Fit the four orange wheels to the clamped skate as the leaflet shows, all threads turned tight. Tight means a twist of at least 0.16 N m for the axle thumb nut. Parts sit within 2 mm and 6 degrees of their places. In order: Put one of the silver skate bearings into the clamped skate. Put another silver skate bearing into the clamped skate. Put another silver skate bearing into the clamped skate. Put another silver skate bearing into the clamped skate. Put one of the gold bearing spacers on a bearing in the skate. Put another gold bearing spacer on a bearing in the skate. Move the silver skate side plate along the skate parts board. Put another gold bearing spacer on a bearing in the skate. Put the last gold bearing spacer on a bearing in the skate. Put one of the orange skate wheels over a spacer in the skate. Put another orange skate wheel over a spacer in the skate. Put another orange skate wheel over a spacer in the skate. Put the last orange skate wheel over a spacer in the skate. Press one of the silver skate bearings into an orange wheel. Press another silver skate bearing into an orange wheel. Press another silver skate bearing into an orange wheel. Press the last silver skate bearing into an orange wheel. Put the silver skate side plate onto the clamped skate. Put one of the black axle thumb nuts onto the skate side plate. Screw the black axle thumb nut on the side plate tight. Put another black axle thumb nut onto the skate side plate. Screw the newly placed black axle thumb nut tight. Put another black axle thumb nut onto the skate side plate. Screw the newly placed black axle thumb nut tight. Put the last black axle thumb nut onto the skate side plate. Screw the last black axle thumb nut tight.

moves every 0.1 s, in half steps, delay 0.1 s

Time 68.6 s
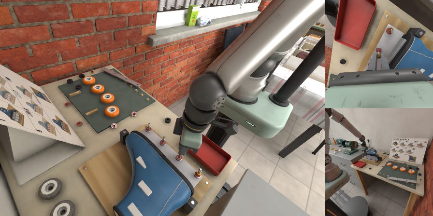C543 R532604312500600500479500402011e587480344

R500510500500482500500
R501506501500480500500
R501502501500480500500
R499502501500478500500
R499500501500478500500
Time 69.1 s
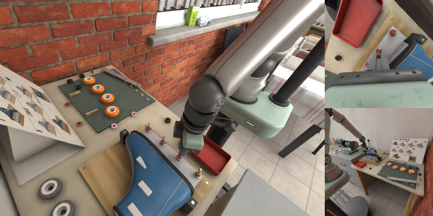C543 R533605312500600500495500400011e585480344

R497502500500480500500
R500504497501482499500
R501506499503484500500
R500508500504486501500
R501508499507486501500
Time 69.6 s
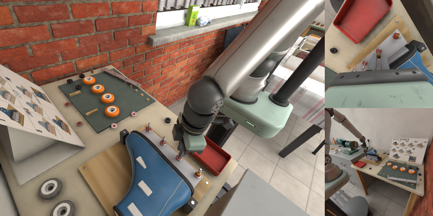C543 R532606312500600501513501401011e584481344

R500510497506488500500
R500510497501490501500
R499510499494490500500
R500510500493492499500
R500510500493494499500
